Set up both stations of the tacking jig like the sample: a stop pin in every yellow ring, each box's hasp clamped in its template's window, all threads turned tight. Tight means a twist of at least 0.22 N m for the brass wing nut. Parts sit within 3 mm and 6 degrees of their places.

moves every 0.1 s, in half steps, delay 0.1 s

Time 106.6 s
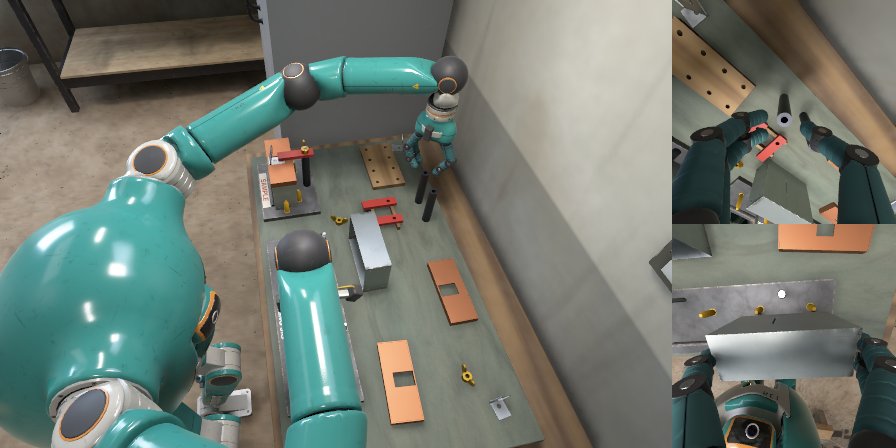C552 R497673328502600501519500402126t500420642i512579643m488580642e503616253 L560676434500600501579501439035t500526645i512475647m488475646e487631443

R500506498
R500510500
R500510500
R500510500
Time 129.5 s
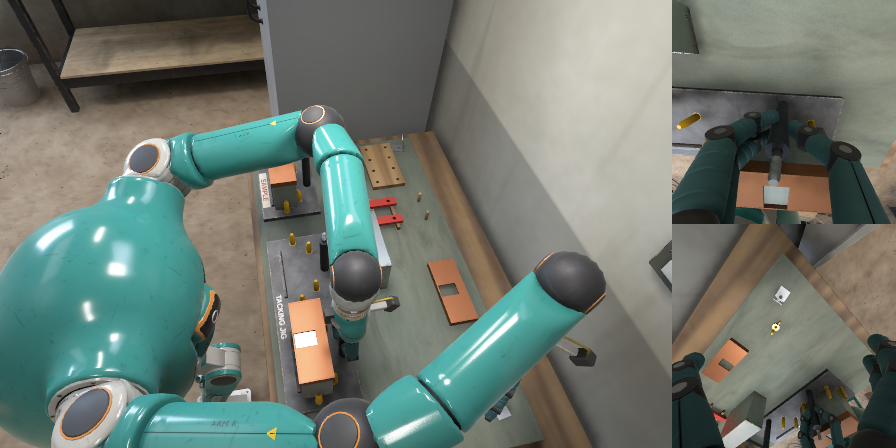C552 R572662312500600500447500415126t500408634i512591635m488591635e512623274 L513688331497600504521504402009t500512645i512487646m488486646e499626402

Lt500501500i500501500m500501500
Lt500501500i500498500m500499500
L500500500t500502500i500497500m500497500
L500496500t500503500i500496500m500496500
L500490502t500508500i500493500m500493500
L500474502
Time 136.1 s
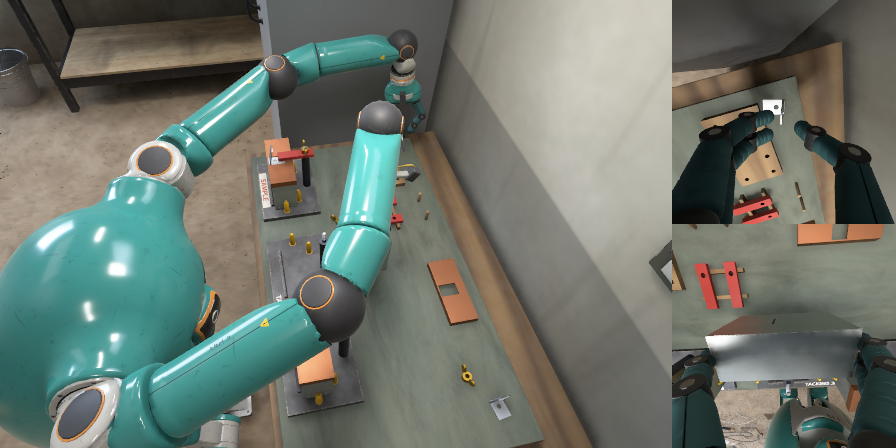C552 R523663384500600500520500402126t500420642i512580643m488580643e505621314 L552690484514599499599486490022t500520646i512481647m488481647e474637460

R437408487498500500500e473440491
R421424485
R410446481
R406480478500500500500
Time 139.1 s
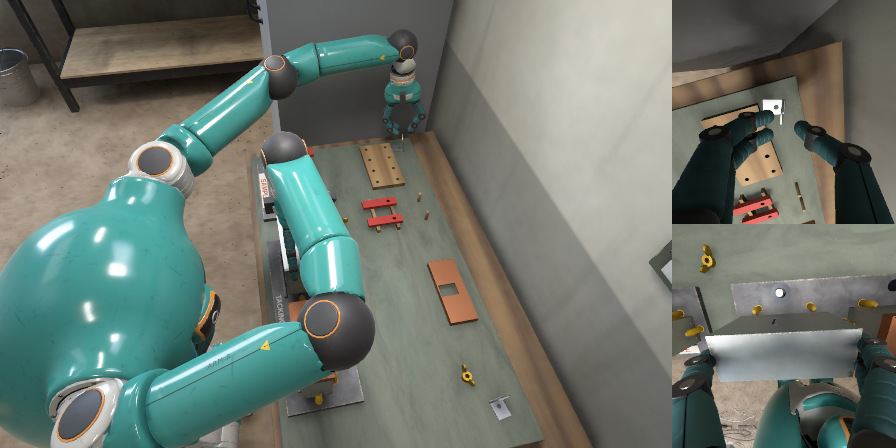C552 R487674376501600501520501402126t500420642i512580643m488580643e507618305 L552690484514599499599486490022t500520646i512481647m488481647e474637460

R500510500e500500500
R500510500
R500510500
R500510500
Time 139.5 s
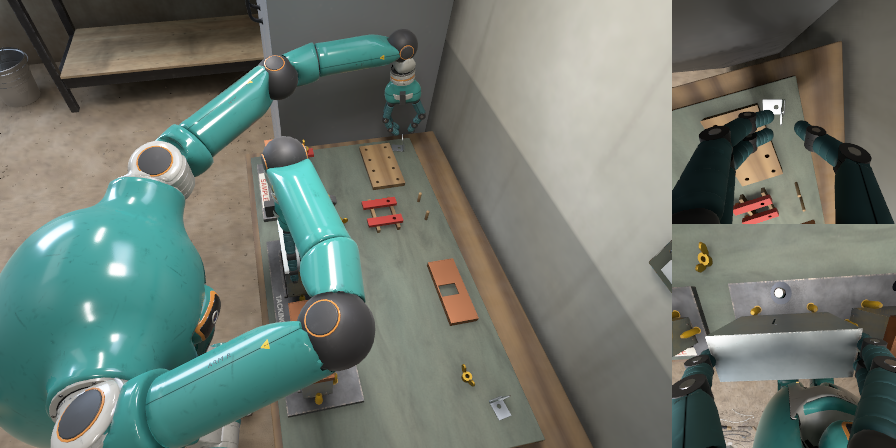C552 R487677376501600501520501402126t500420642i512580643m488580643e507619305 L552690484514599499599486490022t500520646i512481647m488481647e474637460

R500510500
R500510500
R500510498
R500510498
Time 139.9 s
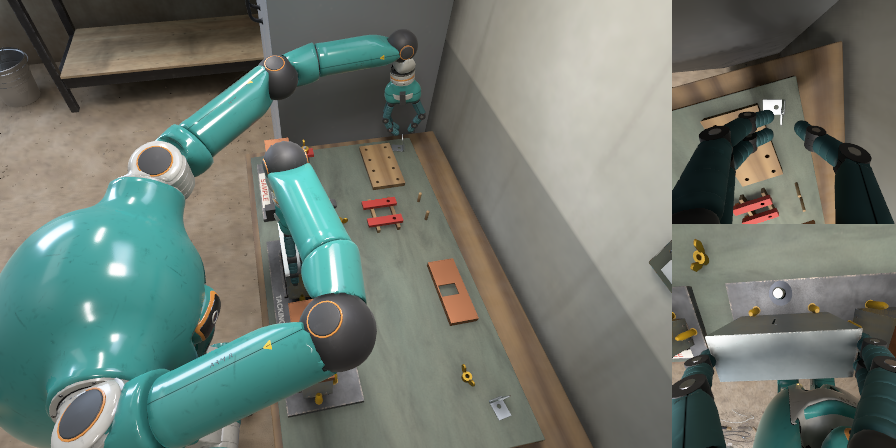C552 R487679376501600501520501402126t500420642i512580643m488580643e508620305 L552690484514599499599486490022t500520646i512481647m488481647e474637460

R500510500
R500510500t500526508i500479507m500475508
R500510500
R500510500
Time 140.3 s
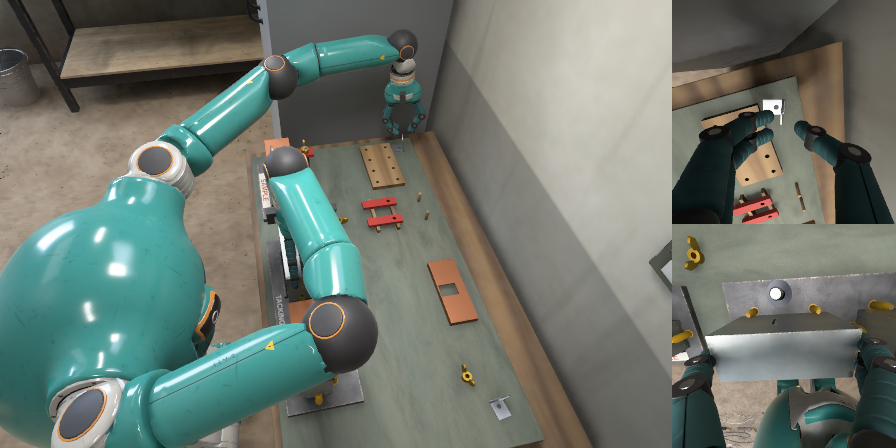C552 R487682376501600501520501402126t500420642i512579643m488580643e508621305 L552690484514599499599486490022t500520646i512481647m488481647e474637460

R500506500
R500502500
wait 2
R498504500t500517506i500486505m500484506
Rt500504502i500497502m500496502
Rt500499499i500501499m500501499
R500502500t500498499i500502498m500502498
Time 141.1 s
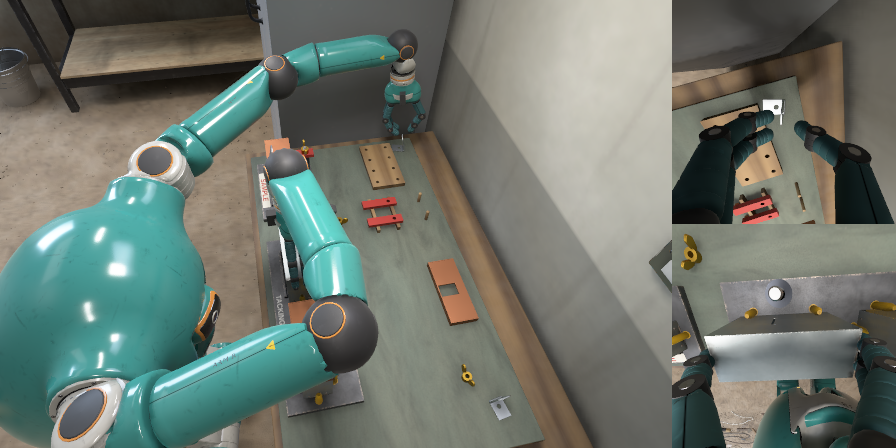C552 R487683376501600501520501402126t500418641i512580643m488580643e508621305 L552690484514599499599486490022t500520646i512481647m488481647e474637460

R500498500t500498499i500503498m500503498
R500490500t500495496i500506496m500505496
R500474500t500495496i500506496m500505497
R506462499t500495497i500505497m500504498
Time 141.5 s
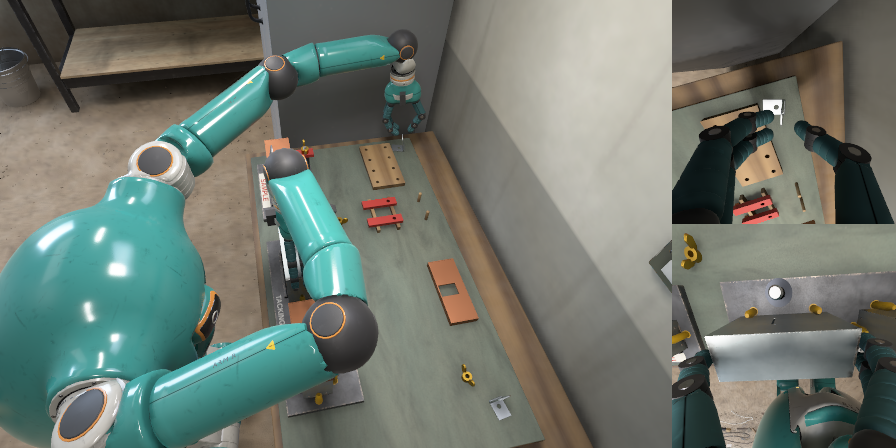C552 R487682376501600501520501402126t500415639i512584640m488584640e508621305 L552690484514599499599486490022t500520646i512481647m488481647e474637460

R525468496t500494496i500506496m500507496
R548482494500500498500
R577496491501500496500m500504497
R600504487501500494500
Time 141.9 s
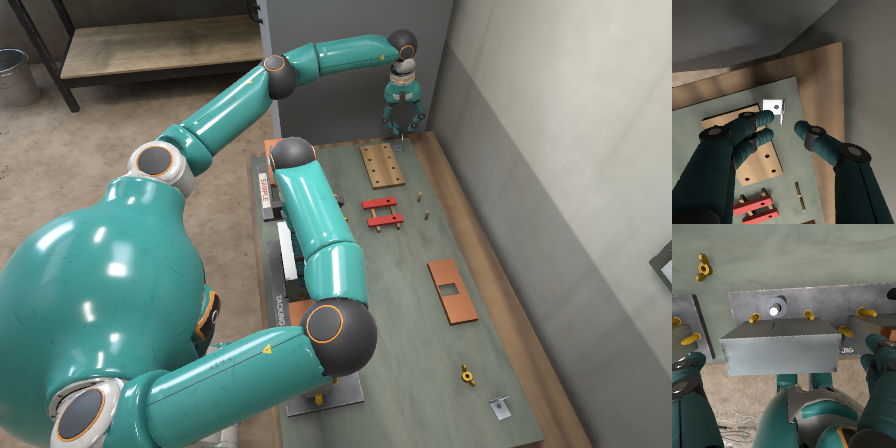C552 R494676375502600501520501402126t500408634i512591635m488591636e509620301 L552690484514599499599486490022t500520646i512481647m488481647e474637460

R612512485501500494500
R614516485501500492500
R616520485501500492500
R614524485501500492500e508518491
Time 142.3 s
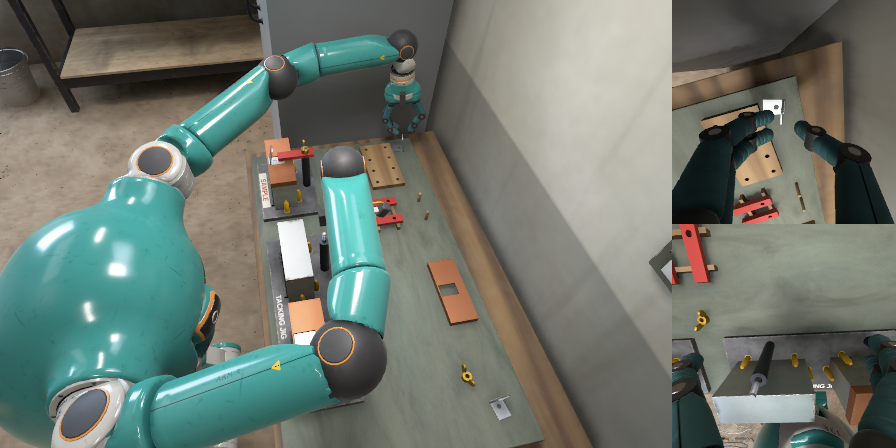C552 R516678373506600502520501402126t500407634i512592635m488592635e511624298 L552690484514599499599486490022t500520646i512481647m488481647e474637460

R614528485501500492500
R614528485501500492500
R612532487501500492500
R610536486501502492500
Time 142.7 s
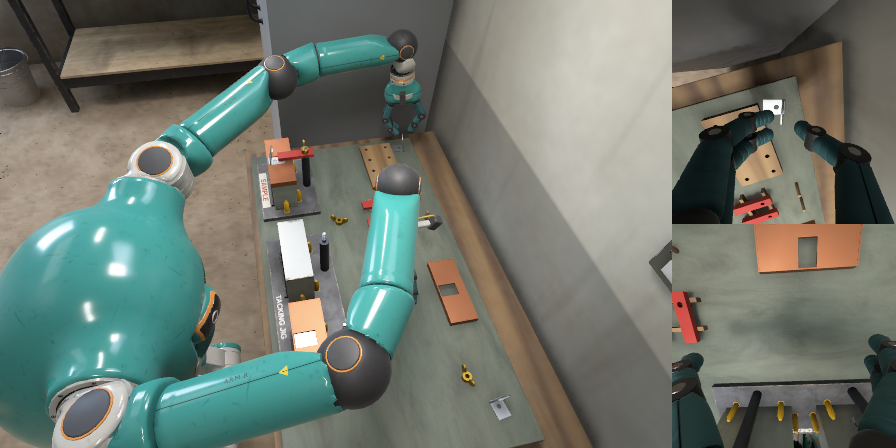C552 R544684369511599503520501402126t500407634i512592635m488592635e513631298 L552690484514599499599486490022t500520646i512481647m488481647e474637460

R606540488501502492500
R595544488501500492500
R566542493
R541538497501500494500
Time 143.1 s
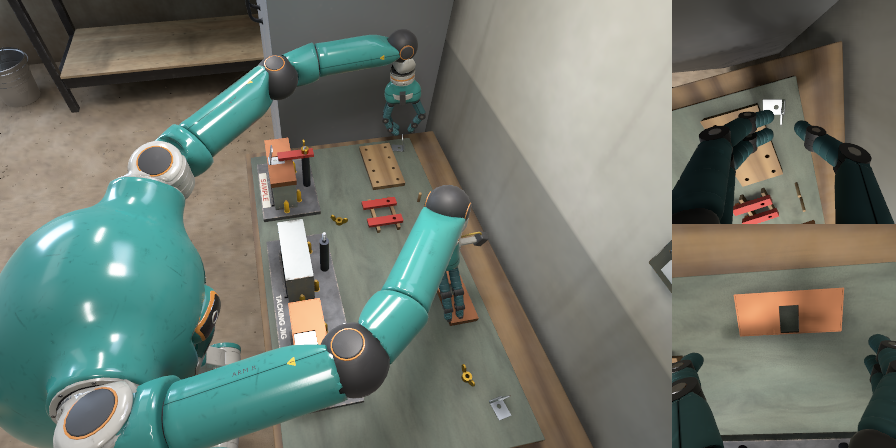C552 R565693366515599503520500402126t500407634i512592635m488592635e513638305 L552690484514599499599486490022t500520646i512481647m488481647e474637460

R518522499
hold
hold
hold
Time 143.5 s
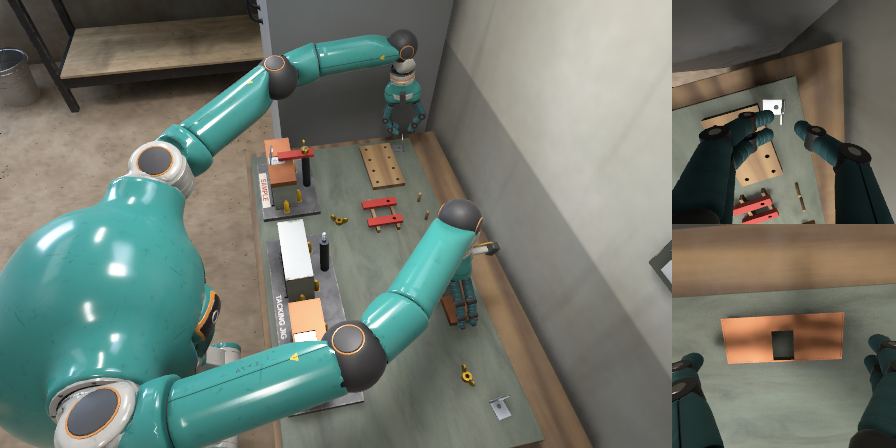C552 R569697366516599504520500402126t500407634i512592635m488592635e513640305 L552690484514599499599486490022t500520646i512481647m488481647e474637460

hold
R500516502
R501532504t500504503i500496503m500497502
R500536502t500505504i500495504m500496503
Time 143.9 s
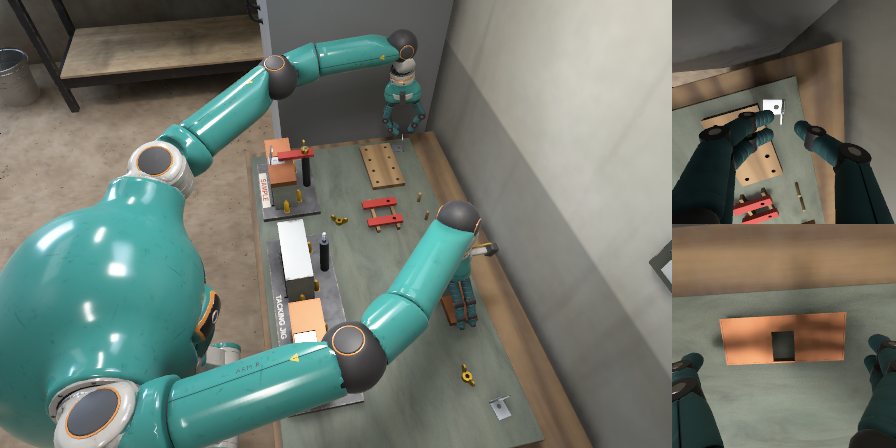C552 R569699366517599504520500402126t500407634i512592635m488592635e513641305 L552690484514599499599486490022t500520646i512481647m488481647e474637460

R500528500t500505504m500494504
R500516500t500505503i500495503m500494504
Ri500497502m500497502
Rt500511505i500491504m500492504
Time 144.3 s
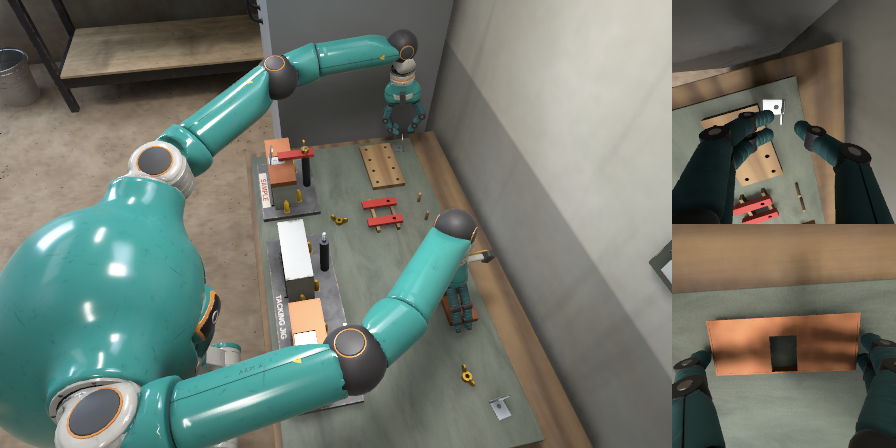C552 R569704366517599504520500402126t500414638i512585639m488586639e513644305 L552690484514599499599486490022t500520646i512481647m488481647e474637460

Rt500501501i500499501m500499501
Rt500507504i500494503m500493503
Rt500517507i500487506m500485506
Rt500525508i500481507m500480507
R500498500t500524508
R500480500t500526508i500480507m500479508
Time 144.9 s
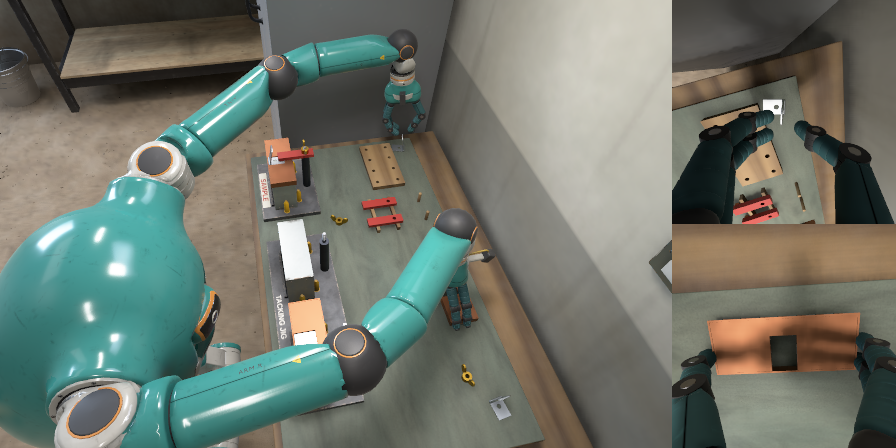C552 R569704366517599504520501402126t500419641i512581642m488582641e513644305 L552690484514599499599486490022t500520646i512481647m488481647e474637460

R496458501
R479436503
R457426505
R436426507
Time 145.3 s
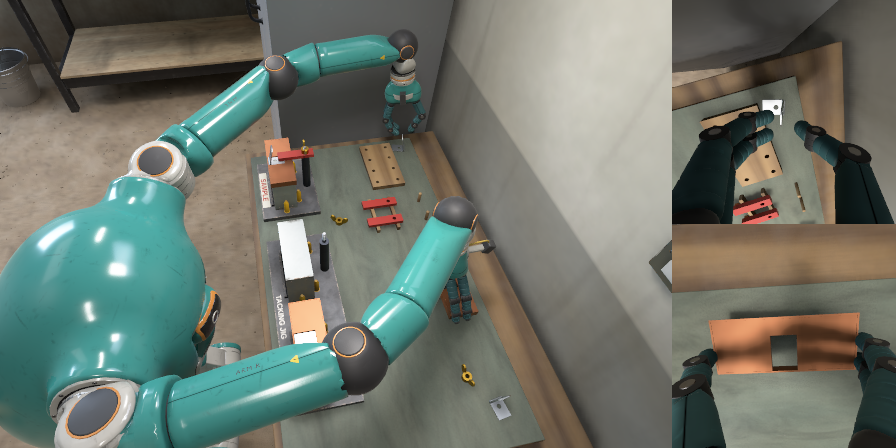C552 R566695367517599504520500402126t500419641i512581642m488582641e513639304 L552690484514599499599486490022t500520646i512481647m488481647e474637460

R419430509
R409434511
R405436512
R403444512e488452488
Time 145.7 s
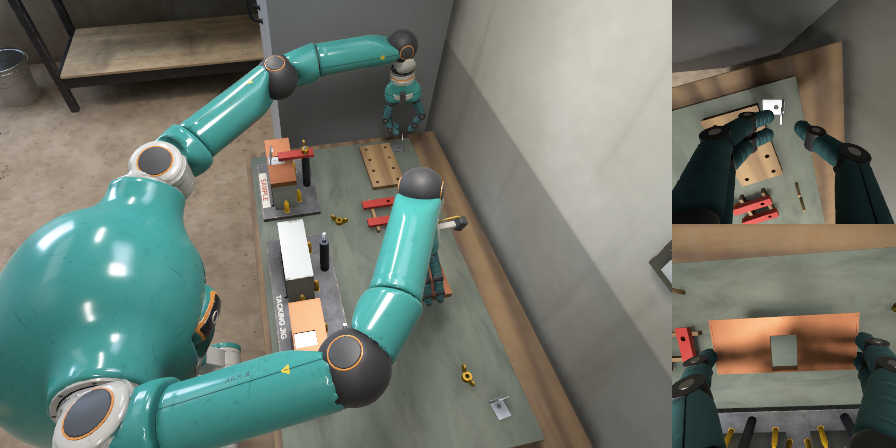C552 R545678369518598504520500402126t500419641i512581642m488582641e512627296 L552690484514599499599486490022t500520646i512481647m488481647e474637460

R401448511e487456494
R399452511e486460500
R396456513e483460503
R394460512
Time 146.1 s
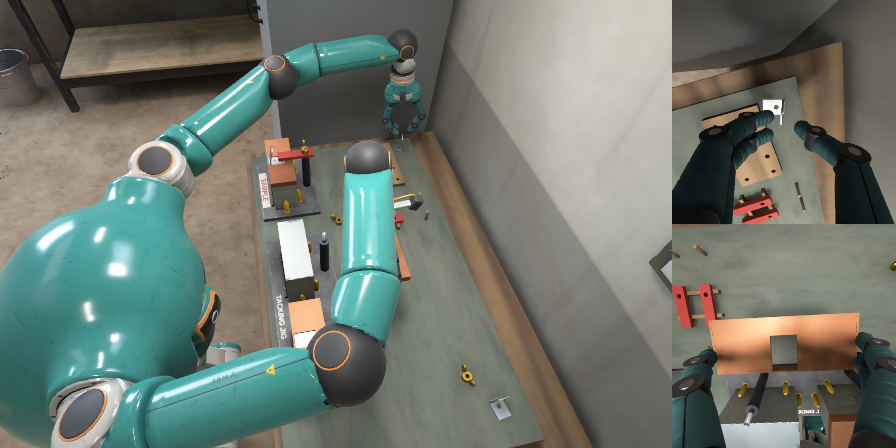C552 R524668371518598504520500402126t500419641i512581642m488582641e509617295 L552690484514599499599486490022t500520646i512481647m488481647e474637460

R392468514498498502500
R390480514
R390490514
R396510513500500500500
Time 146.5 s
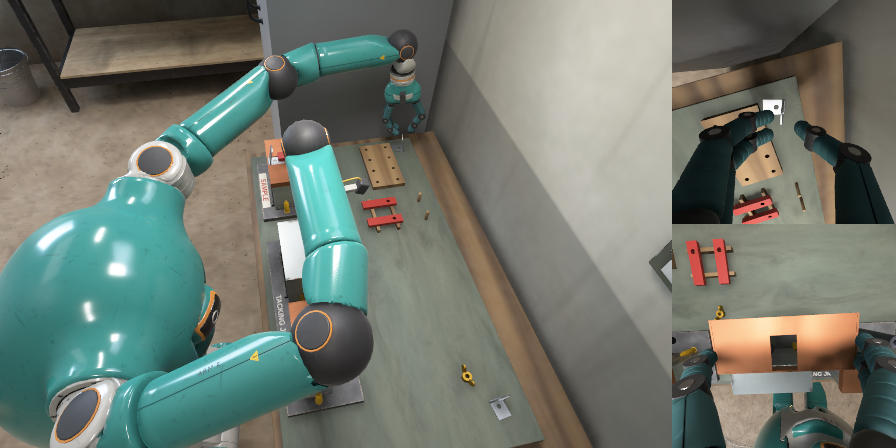C552 R503664374518598503520499402126t500419641i512581642m488582641e506612299 L552690484514599499599486490022t500520646i512481647m488481647e474637460

R407530510
R434546507
R463550504e499508518
R486540502
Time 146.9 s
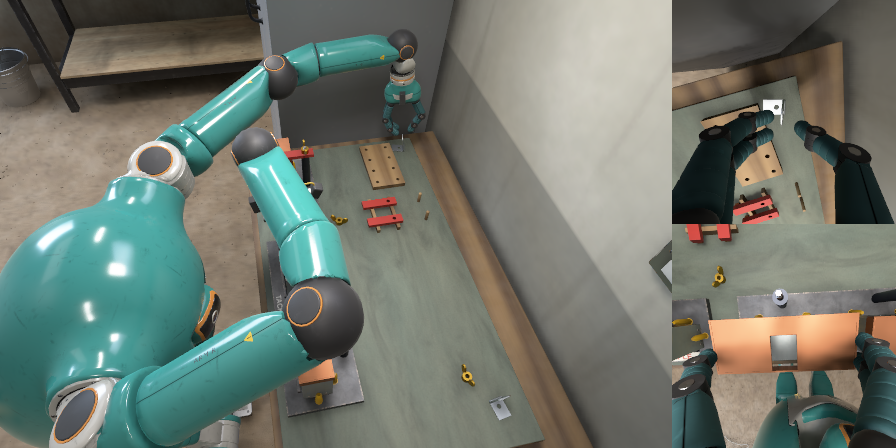C552 R486671376518598503520499402126t500419641i512581642m488582641e504611305 L552690484514599499599486490022t500520646i512481647m488481647e474637460

R496522501
R498510500
hold
hold
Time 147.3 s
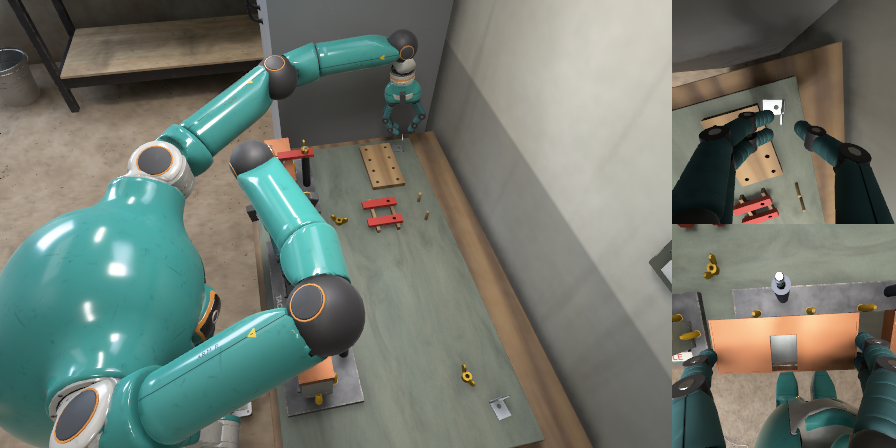C552 R485676376518598503520500402126t500419641i512581642m488582641e504612307 L552690484514599499599486490022t500520646i512481647m488481647e474637460

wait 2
R500498500502500498500
R500502500503500496500
R500506500
R500508500
R500510500
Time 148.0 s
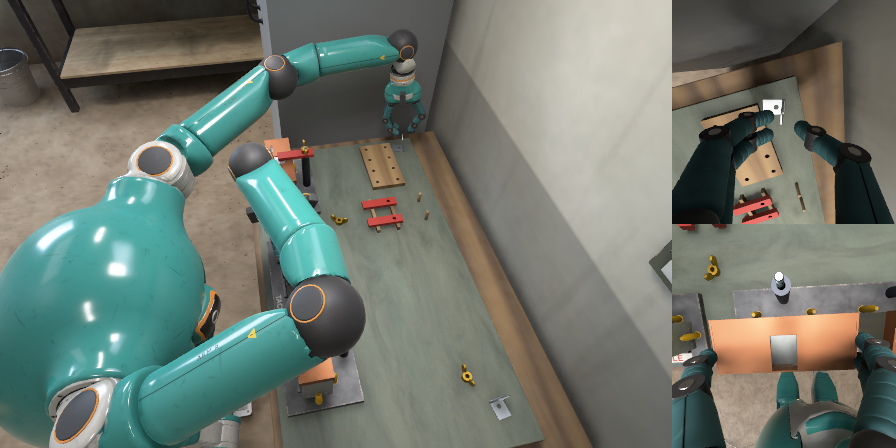C552 R485677376519598505520500402126t500419641i512581642m488582641e504613306 L552690484514599499599486490022t500520646i512481647m488481647e474637460

R500510500
R500510500
R500508500
R500504500t500524508i500480507m500478508
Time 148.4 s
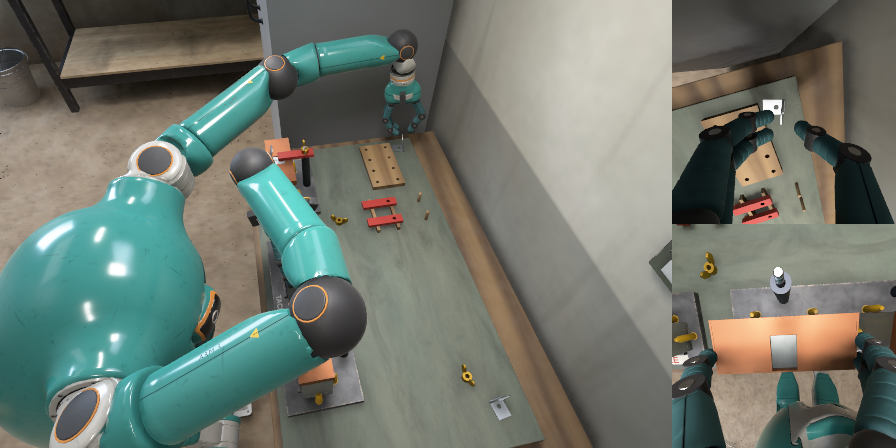C552 R485679376519598504520500402126t500419641i512581642m488582641e505614307 L552690484514599499599486490022t500520646i512481647m488481647e474637460

hold
R500502498500500500500
hold
R500498500
hold
Rt500526508m500480507
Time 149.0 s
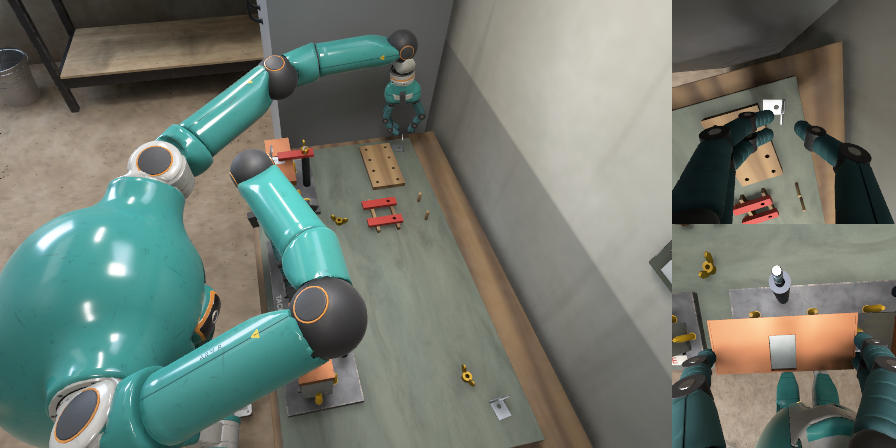C552 R485680376519598505520501402126t500418641i512580642m488581642e505614307 L552690484514599499599486490022t500520646i512481647m488481647e474637460

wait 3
R500500500t500521507i500485505m500484506 L500518500500504500500
R500502500t500508503i500495502m500494502 L502534498500506500500t500496500i500505500m500505500
Rt500499500i500501500m500501500 L502538498t500495500
R500500500t500498499i500502499m500502499 L500528500t500495500i500506500m500506500
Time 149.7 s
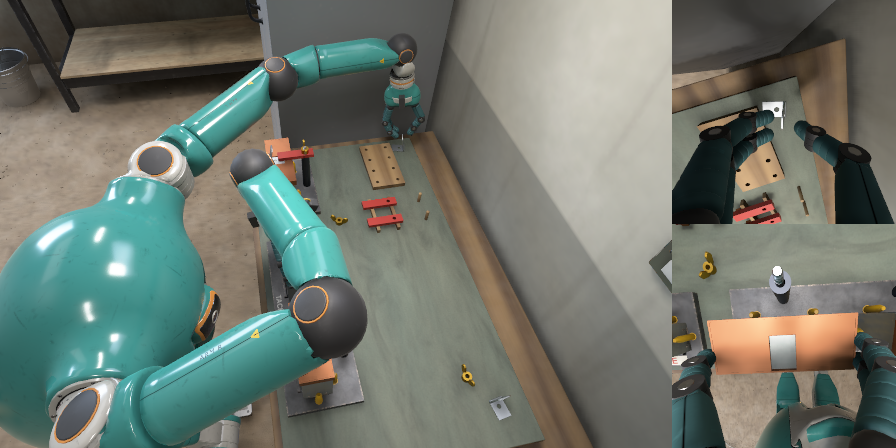C552 R485680376519598505520501402126t500417640i512581642m488582641e505614307 L552694484513599498598486488018t500518646i512483647m488483647e474639460

R500496500t500497498i500503498m500503498 L500516502t500495500i500506500m500506500
R500488500t500497497i500504497m500503497 Lt500495500i500506500m500506500
R502470498t500493495i500506496m500506496 Lt500495500i500506500m500506500
R507452495t500505503i500497502m500497502 Lt500495500i500506500m500506500
